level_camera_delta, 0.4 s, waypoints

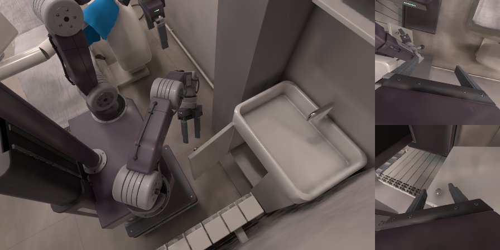R -49 900 387, 1 69 -73, 66 54 52, 66. L -151 547 647, 0 100 0, -48 0 88, 110. Camera 1552, -7 89 45, 100 8 0

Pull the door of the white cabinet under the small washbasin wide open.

R485485535500500500500 L500500500500500500500
